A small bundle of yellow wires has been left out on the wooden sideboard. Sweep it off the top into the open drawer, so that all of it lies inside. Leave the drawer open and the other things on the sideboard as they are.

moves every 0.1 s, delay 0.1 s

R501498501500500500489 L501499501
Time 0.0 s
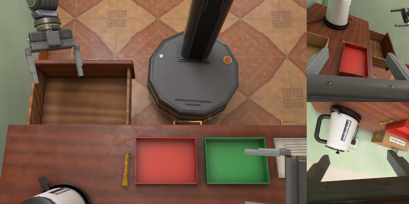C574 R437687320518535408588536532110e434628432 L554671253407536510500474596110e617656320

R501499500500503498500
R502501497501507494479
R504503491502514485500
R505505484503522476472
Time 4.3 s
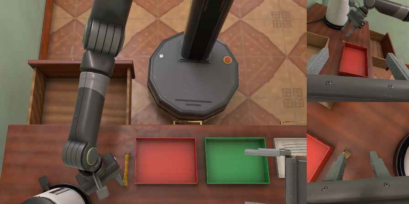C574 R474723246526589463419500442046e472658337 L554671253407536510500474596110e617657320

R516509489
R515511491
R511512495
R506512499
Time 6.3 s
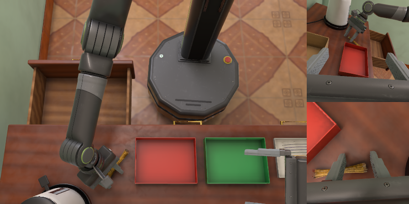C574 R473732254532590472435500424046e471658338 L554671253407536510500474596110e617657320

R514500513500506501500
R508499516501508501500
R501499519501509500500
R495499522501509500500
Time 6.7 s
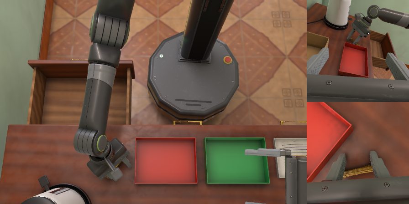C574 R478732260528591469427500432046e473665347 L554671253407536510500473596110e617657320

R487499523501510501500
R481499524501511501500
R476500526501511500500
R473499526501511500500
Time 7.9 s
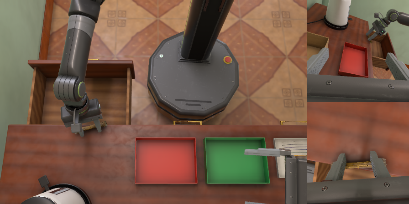C574 R449732293508593464402500478046e457667385 L554671253407536510500473596110e617657320

R490499520500507500500
R493499517500505500500
R497499510
hold
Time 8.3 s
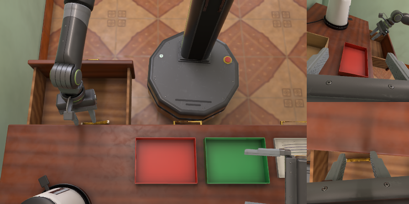C574 R446732300506593463401500486046e455666392 L554671253407536510500474596110e617657320

hold
hold
hold
hold
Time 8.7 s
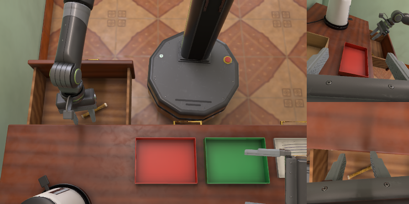C574 R446732300506593463401500486046e455666392 L554671253407536510500473596110e617657320

R501493505500502500516
R501486510500505500532
R500476520500508501500
R500468530500512500540
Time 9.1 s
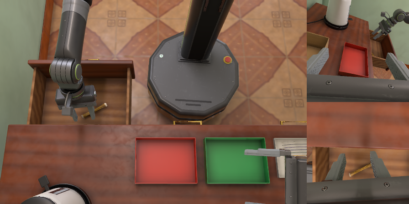C574 R446728303504593463400500491046e454665394 L554671253407536510500473596110e617657320

R500466535500513500540
R500468536500513500540
R500471533500512500534
R500475528500511500500
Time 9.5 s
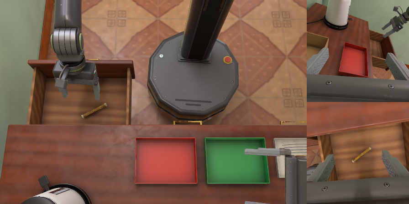C574 R445714318496593463401500510097e447657410 L554671253407536510500473596110e617657320

R500482520500508500500
R500489512500504500500
R501494506
hold
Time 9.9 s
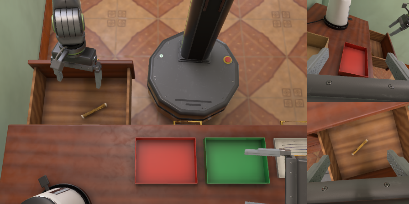C574 R445707325492593463402500520110e442649418 L554671253407536510500473596110e617656320

hold
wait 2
R501499501500501500500
hold
R501499501500500500500
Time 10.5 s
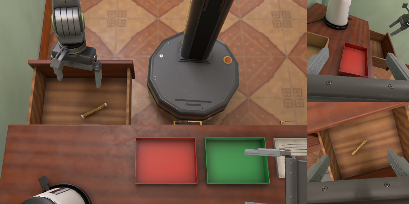C574 R445707325492593463402500521110e441648418 L554671253407536510500474596110e617656320

hold
hold
hold
hold
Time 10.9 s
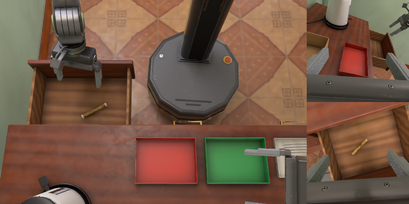C574 R445707325492593463402500520110e441648418 L554671253407536510500473596110e617656320

hold
hold
hold
hold
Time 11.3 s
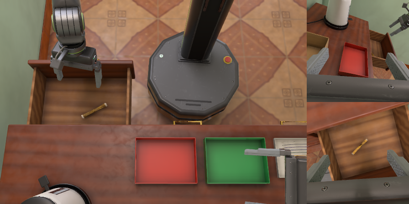C574 R445707325492593463402500520110e441648418 L554671253407536510500473596110e617656320

done
